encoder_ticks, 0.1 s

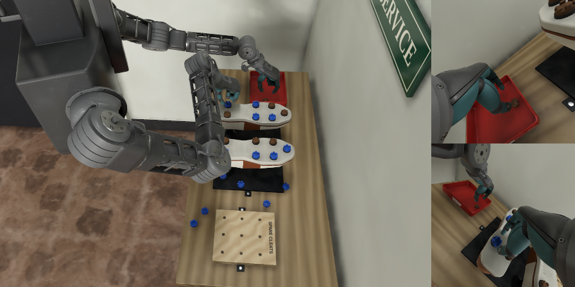R joints 45 0 -76 94 7 -100 82, 445 126 184, 0 0 -100, 99 -12 0, 17, tips 10 24 124, 16 68 125, 6 44 64, -10 42 56. L joints 37 29 -40 66 49 -49 -9, 658 239 76, -1 0 -100, -90 43 1, 22, tips 15 -22 124, 15 -73 125, 7 -44 74, -10 -40 66. Torso joints 432. Base. Camera 153 -757 1107, 16 60 -79, 96 -27 -1
2564,2051,1181,3122,2133,911,2984,17,10,24,124,16,68,125,6,44,64,-10,42,56,2470,2381,1589,2804,2606,1495,1946,22,15,-22,124,15,-73,125,7,-44,74,-10,-40,66,432,0,0,2048

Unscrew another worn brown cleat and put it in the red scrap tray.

2567,2107,1207,3201,2150,882,2963,22,13,21,124,15,72,125,6,43,72,-10,40,64,2480,2392,1586,2834,2642,1464,1903,22,15,-22,124,15,-72,125,7,-44,73,-10,-40,65,432,0,0,2048
